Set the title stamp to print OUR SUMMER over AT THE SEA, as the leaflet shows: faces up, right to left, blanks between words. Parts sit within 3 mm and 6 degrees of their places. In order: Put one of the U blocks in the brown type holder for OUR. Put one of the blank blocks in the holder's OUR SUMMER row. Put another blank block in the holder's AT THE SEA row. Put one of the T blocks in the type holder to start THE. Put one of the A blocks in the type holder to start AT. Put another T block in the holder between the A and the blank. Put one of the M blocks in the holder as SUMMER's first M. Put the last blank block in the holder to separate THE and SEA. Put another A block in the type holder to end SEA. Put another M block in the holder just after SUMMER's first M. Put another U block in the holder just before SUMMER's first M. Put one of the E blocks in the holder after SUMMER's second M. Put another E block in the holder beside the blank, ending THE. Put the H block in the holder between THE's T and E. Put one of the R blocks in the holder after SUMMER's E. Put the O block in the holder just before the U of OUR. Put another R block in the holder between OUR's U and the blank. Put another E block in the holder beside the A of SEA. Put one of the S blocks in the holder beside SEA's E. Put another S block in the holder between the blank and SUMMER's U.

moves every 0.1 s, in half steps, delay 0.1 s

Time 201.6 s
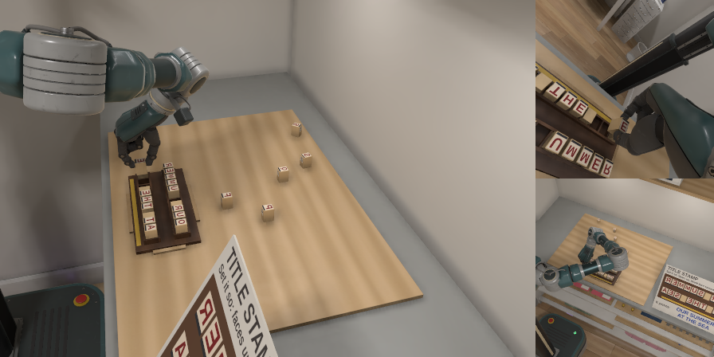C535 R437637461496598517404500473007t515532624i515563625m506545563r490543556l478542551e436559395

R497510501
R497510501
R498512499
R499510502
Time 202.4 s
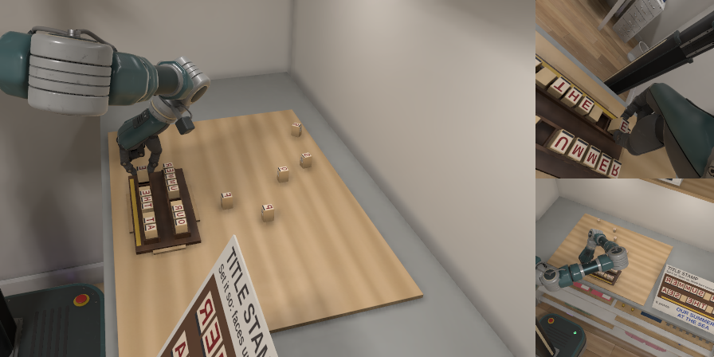C535 R437641461496599517404500473007t515532624i515563625m506545563r490543556l478542551e437560396

R497510501
R497510501
R499510502
R499510502
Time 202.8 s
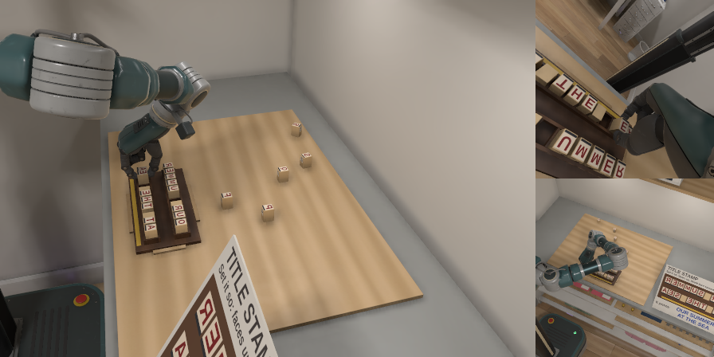C535 R437644461496599516404500473007t515532624i515563625m506545563r490543556l478542551e437562397

R497508501
R497504501
R497500501
hold
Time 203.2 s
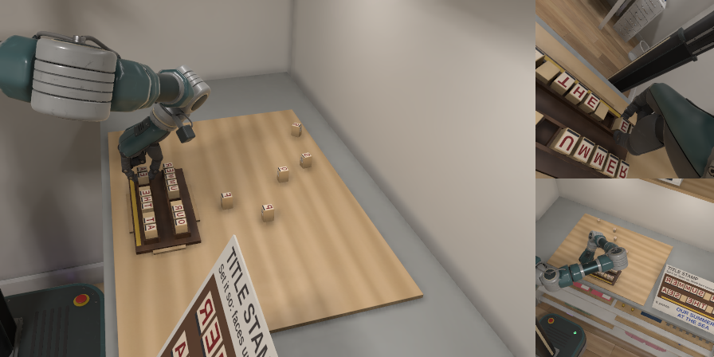C535 R437645461496599517404500473009t515530625i515565625m506545563r490543556l478542551e437562397

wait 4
Rt501512497i502489497
Rt501504499i501496499
Rt500499500i500501500
Rt500499500i500501500
Rt500498500i500502500
Rt500498500i500502500
Rt500497500i500503500
Rt500496500m500499502r500499502l500499501
Ri500501500m500499506l500498504
Rr500498506l501497504
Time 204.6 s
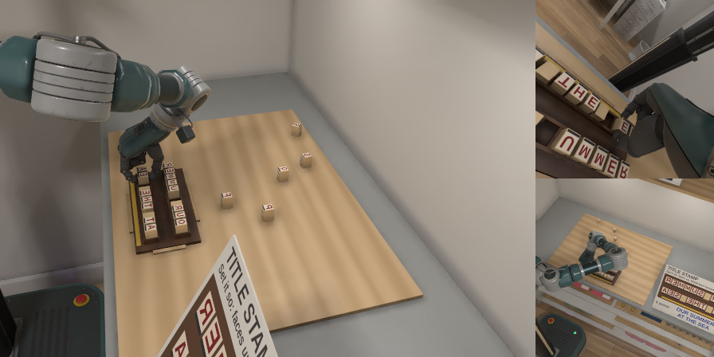C535 R437646461496599516404500473015t514526625i515568625m506544564r490542557l478541551e437562397

R499496502t501498500i500501500m500500506r500499504l501499505
R499484502t501496500i500503500m500500505
R499470502i500503500m500500505r500500502l500500503
R502464505500496500500t500498500m500500502
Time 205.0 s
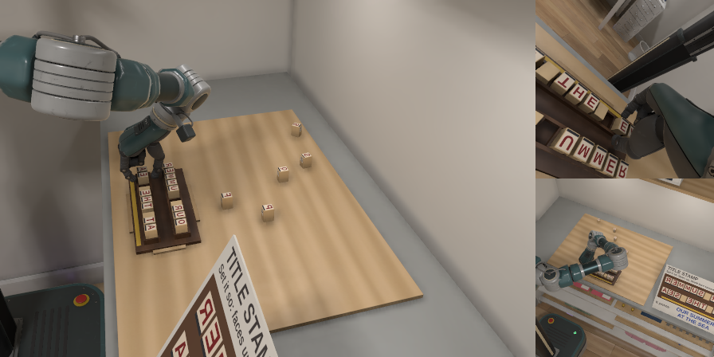C535 R437644461496599517404500473018t515524625i515570625m507543571r490541562l478540556e437562397

R512462511497488501500m500500502r500500502
R532462524496472500500r500500502l501500502
R552464542495456497500r500500502
R575470559492438494500r500500502
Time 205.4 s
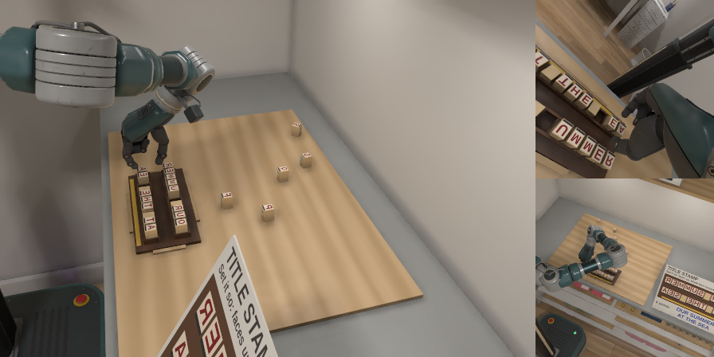C535 R440636464494599515407500463021t515522625i515572626m507543574r490540564l478539558e439558401

R592480570490424493500
R598488575491418491500e523490644
R597496573492418489500e510494637
R598498571493418487500e498496622
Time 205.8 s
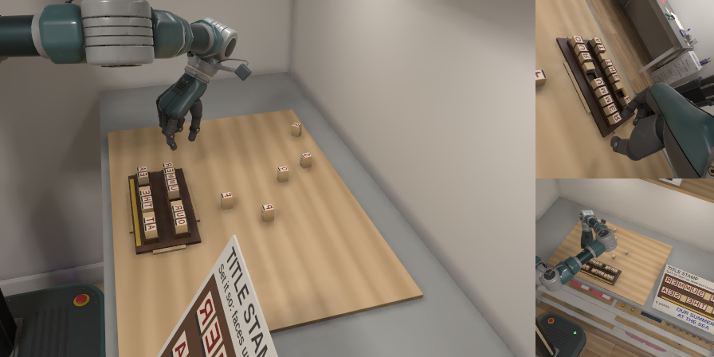C535 R460632477493600506438500421021t515522625i515572626m507543574r490540566l479539560e446556429

R598500571496416486500
R598500571499416486500
R598502571501416485500
R600502572503416486500
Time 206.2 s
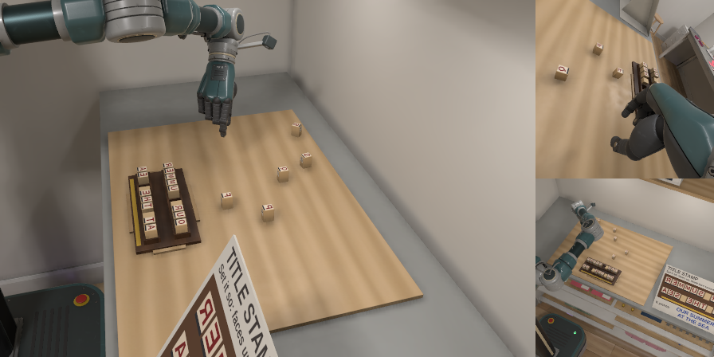C535 R484631494500600500503500400021t515522625i515572626m507543574r490540566l479539560e444556455

R601500570504414484500
R599500569506414485500e498522521
R598502566509418487500e501530512
R589516559510426490500
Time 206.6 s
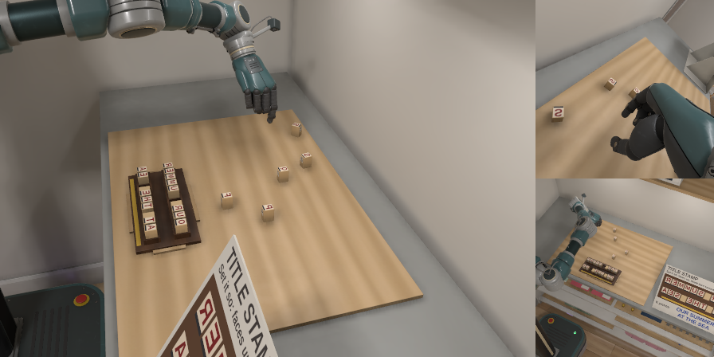C535 R506631510507600506561500421021t515522625i515572626m507543574r490540566l479539560e442559461

R575530550507436490500
R553540537506454492500
R532542524506470494500
R515528510
